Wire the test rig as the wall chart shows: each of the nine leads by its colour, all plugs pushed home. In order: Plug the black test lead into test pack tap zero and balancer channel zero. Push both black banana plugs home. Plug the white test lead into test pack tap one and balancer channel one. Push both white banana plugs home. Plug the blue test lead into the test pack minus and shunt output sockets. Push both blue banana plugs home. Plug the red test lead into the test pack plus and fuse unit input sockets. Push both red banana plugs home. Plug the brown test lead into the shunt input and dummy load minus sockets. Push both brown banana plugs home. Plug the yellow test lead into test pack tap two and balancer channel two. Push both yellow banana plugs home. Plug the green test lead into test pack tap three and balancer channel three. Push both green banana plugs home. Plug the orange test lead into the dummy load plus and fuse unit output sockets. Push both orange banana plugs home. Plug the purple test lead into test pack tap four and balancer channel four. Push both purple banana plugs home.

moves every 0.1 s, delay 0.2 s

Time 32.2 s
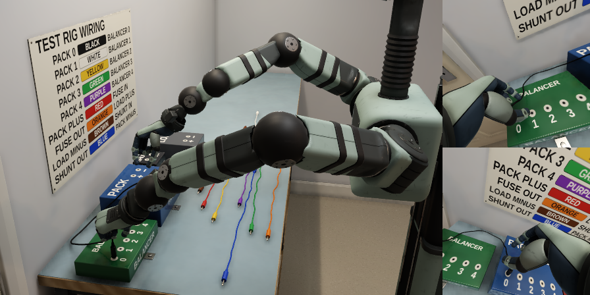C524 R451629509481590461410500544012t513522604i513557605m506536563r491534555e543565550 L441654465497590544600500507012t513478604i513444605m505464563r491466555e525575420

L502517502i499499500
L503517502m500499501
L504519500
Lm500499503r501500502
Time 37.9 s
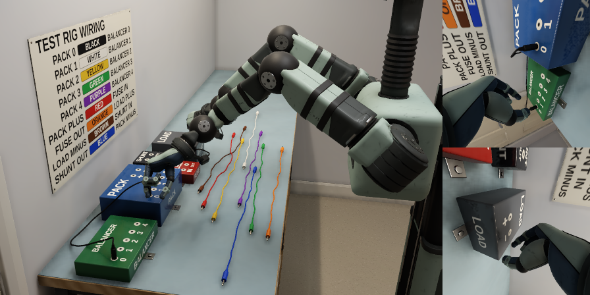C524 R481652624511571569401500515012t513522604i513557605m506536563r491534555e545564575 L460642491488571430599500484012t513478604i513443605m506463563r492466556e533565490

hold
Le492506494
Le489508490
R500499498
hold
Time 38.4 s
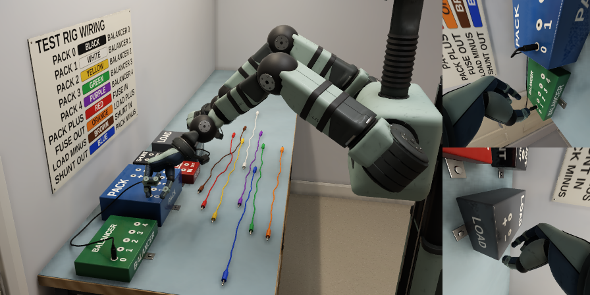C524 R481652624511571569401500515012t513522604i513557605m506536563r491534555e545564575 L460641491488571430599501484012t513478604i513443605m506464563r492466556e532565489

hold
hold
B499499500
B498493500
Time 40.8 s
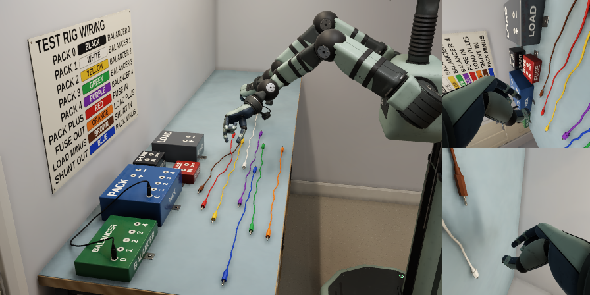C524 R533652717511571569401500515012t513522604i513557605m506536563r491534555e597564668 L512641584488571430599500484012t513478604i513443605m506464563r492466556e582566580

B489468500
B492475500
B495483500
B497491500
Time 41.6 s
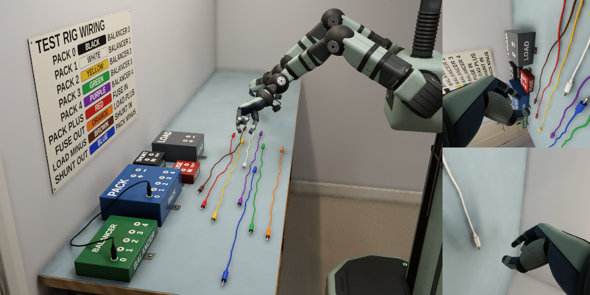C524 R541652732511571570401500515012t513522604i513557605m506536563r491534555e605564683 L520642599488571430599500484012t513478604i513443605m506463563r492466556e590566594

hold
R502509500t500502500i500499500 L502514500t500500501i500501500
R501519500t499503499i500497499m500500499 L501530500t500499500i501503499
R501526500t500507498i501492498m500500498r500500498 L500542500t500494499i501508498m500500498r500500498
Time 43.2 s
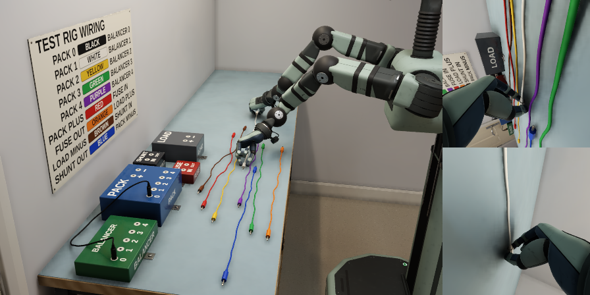C524 R541673733510570570401499515003t512528605i513550606m505536563r492534556e599580684 L520672600488571430599501484002t512471605i513449606m505464563r492466556e585590599

Rt502512496i503486495r500500497 Lt502489496i502511496m500500497r500500497
Rm500500497 Lt502486495i502514495
R502500499499501499500m500500497r500500498 L502499499500499499500m500500497
R502493498499504499500r500500498 L502491499500496499500m500500497r500500498
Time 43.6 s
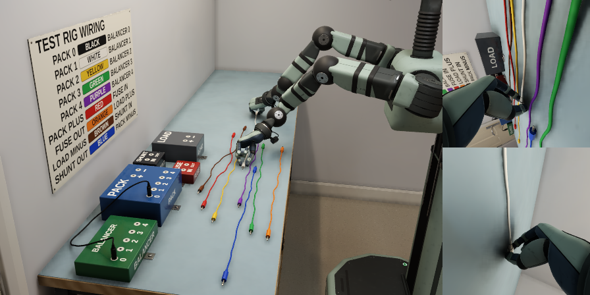C524 R541673733510570570401499515001t513530604i514549605m505537560r492534553e599580684 L520672600488570430599501484000t512469604i513450605m505463561r492466554e584590599

R501482497499508500500m500500497r500500498 L501481500501493500500t501489496i502512496r500500498
R500467496497512501500t501509497i500489496r500500498 L500467502503490500500t501493498i501508498m500500497r500500498
R499457493494515502500t500505499i499493498m500500497r500500498 L501459505506487500500t501495498i501506498r500500498
R499451488490518504500t501504499i500494498r500500498 L501452509511484500500m500500497r500499498
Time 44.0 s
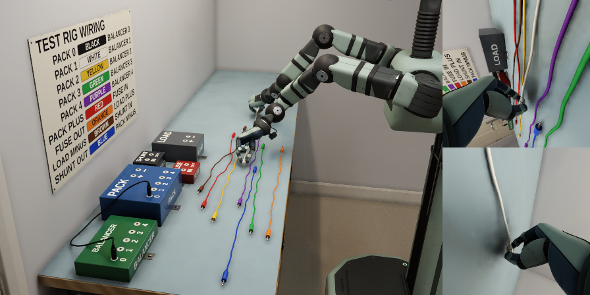C524 R541666732517572567403500525001t513529604i515549605m505537556r492534551e600576683 L520665601495572430600500493000t512469604i513450605m506463557r492466551e586587600

R498448484485519506500i501494498m500501499r500501498 L501449512517483501500
R497451478481518509500t501506498i501495498 L500451511522484502500t501493498e505469490
R496455471479515512500 L500456509524487503500e504465483
R494461465478512514500 L499462505526490505500e501463472
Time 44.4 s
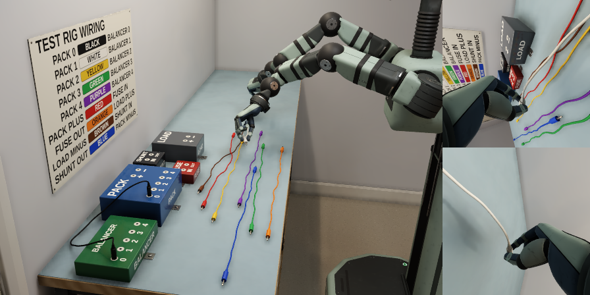C524 R540649727526583550412500547002t513528604i514548605m505537554r492535549e603567682 L521648606507583445599500513001t512470604i513450605m506463555r492465549e587580600

R492465460477509516500 L497466501527491506500
R490469455477506517500 L495470497528492507500
R489472453478504517500 L493473495527493508500
R488476451478502517500 L493476492527493509500
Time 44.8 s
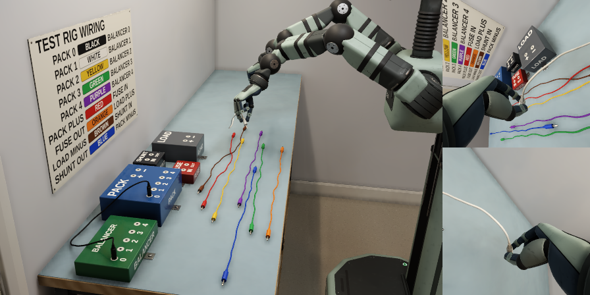C524 R536633708509599513421499561002t513528604i514549605m505538554r492535548e614554687 L519632609505599485596500529001t512470604i513450605m506463555r492465549e588561583

R487479450478501517500 L492479490526492510500
R486482449479500517500 L491481487526491510500
R486484447480500517500 L490483485525489511500
R484486445480500517500e497508509 L489486481524487512500
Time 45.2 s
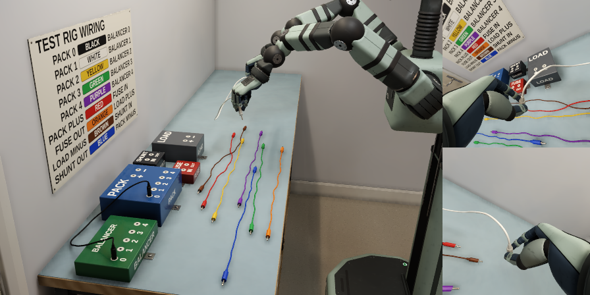C524 R531624690488598486422500563002t513528604i514549605m505538554r492535548e619550692 L516624607493598518592500538001t512470604i513450605m506463555r492465549e588557566

R483487444480500516500 L489488479522486512500
R483489445482500514500 L488490476519486512500
R483491446484500513500 L487491473517487512500
R483493450488499510500t500507498i501493498 L486493470513488510500
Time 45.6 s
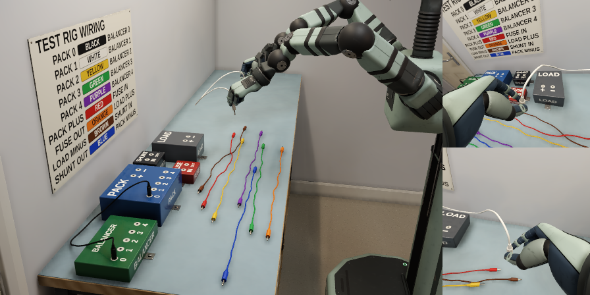C524 R523618666466585459422500563002t513529604i514549605m505538554r492535548e619552695 L510618601471584545584500554001t512470604i513450605m506463555r492465549e588558547

R484495455491499508500t500506498 L486495468509489507500
R485496461495500505500t500505499i500494499r500500501 L487497468505492504500
R487498469497500502500i501494498 L488498470502495502500
R493498481m500500501 L493498481
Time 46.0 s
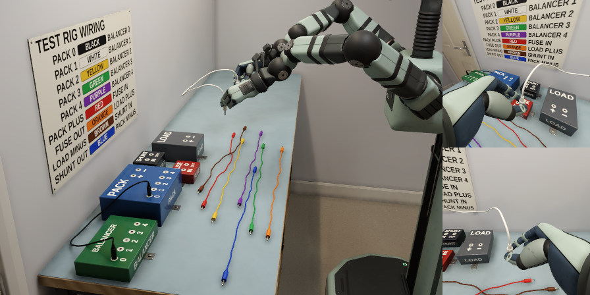C524 R514616644456572446422499563002t513528604i513549605m505538554r492535548e612556687 L503615587452571552573499568001t512470604i513450605m506463555r492465549e590562534

hold
R502499501 L502498502
hold
hold
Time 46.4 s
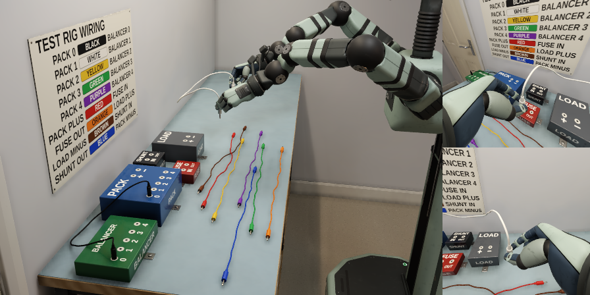C524 R512615639456571445422500563003t513528604i514548605m505538555r492535549e610557683 L500615581451570551572499570001t512470604i513450605m506463555r492465549e591562532

hold
L501499500
hold
hold
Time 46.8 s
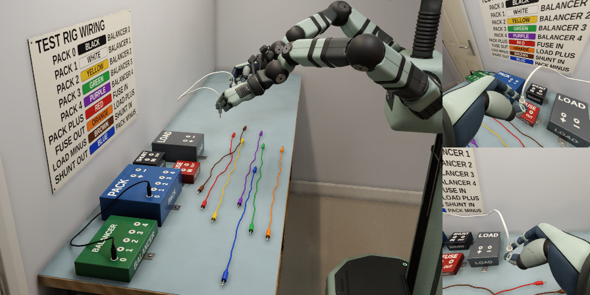C524 R512615639456571445422500563003t513528604i514548605m505538555r492535549e610557683 L500615582451570551572499570001t512470604i513450605m506463555r492465549e591562532

hold
hold
hold
hold
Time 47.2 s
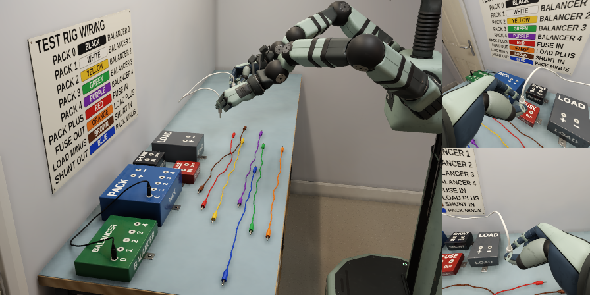C524 R512615639456571445422500563003t513528604i514548605m505538555r492535549e610557683 L500615582451570551572499570001t512470604i513450605m506463555r492465549e591562532

B501504500
B502510500
Rt501507498i500495499 B504518500
B505526500
B507534500
Lt500494498m500500501 B509540500
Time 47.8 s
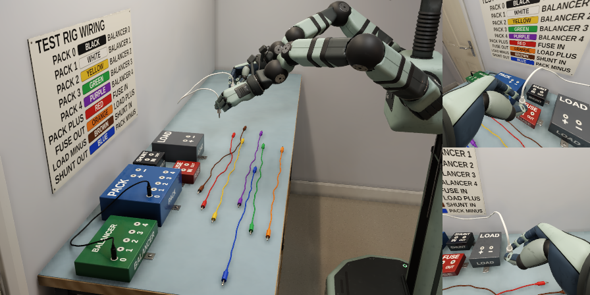C524 R511615636456571445422500563003t513528604i514548605m505538555r492535549e608557679 L499615579451571551572500570001t512470604i513450605m506463555r492465549e589562529

B510546500
L501499499 B511551500
B512556500
B513560500
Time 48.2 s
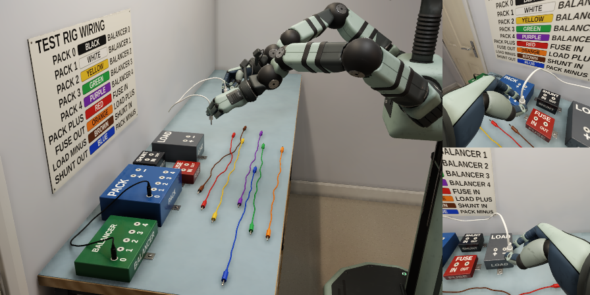C524 R504615621456571445422500563002t513529604i513549606m505538555r492535549e602557664 L493615564451570551572500570001t512470604i513450605m506463555r492465549e583562514

B513563500
B514566500
B514568500
B514568500
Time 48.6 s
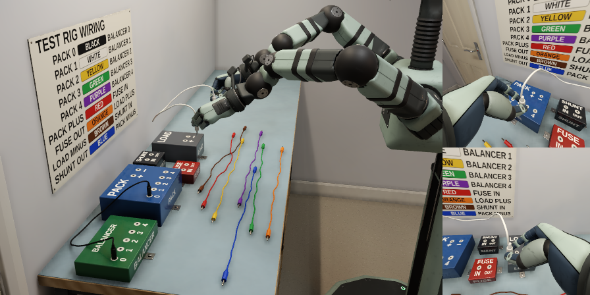C524 R493615594456571445422500563002t513529604i513549606m505538555r492535549e589557635 L482615537451570551572500570001t512470604i513450605m506463555r492465549e570562484

B514568500
B514567500
Rt500505499i501494498 B514566499
B513562499
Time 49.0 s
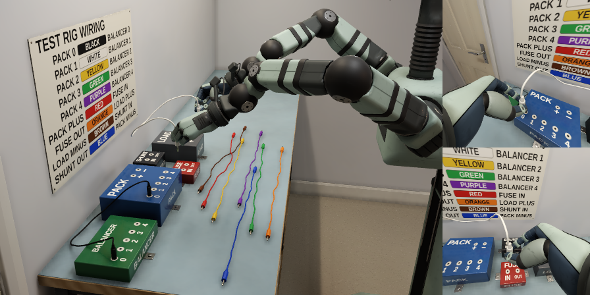C524 R482615567456571445422500563002t513529604i513549606m505538555r492535549e578557608 L470615510451570551572499570001t512470604i513450605m506463555r492465549e559562457

B513558500
B512554500
B511549500
B509544500
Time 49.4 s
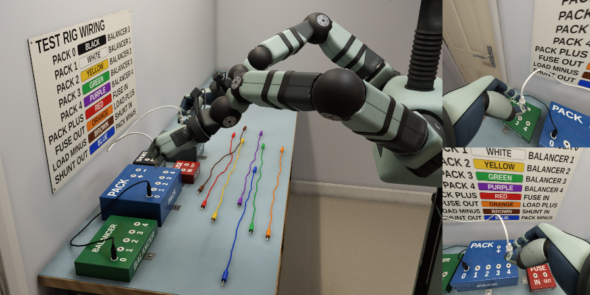C524 R472615543456571445422500563002t513528605i513549606m505538555r492535549e568557585 L460615486451570551572499570001t512470604i513450605m506463555r492465549e549562435

B507537500
B506530500
B505522500
B504515500
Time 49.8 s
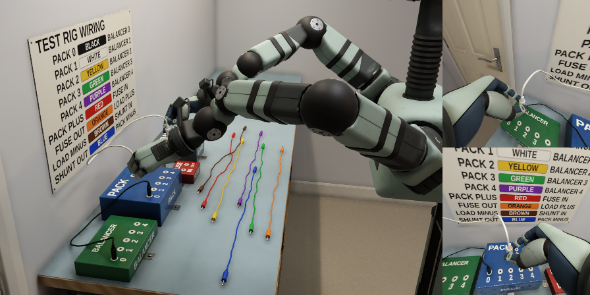C524 R465615528456571446422500563002t513528605i513549606m505538555r492535549e563557573 L454615472451570551572499569001t512470604i513450605m506463555r492465549e544562422

B502508500
hold
hold
hold
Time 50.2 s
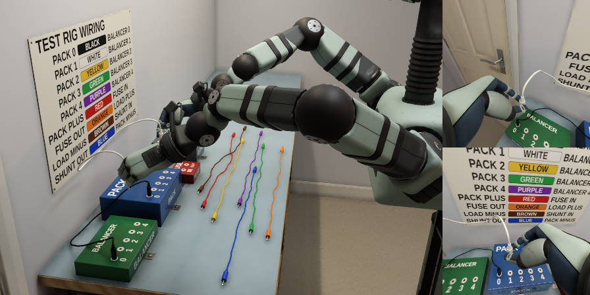C524 R462615522456571445422500563002t513528605i513549606m505538555r492535549e560557566 L451615465451570551572499569001t512470604i513450605m506463555r492465549e541562416

hold
hold
hold
hold
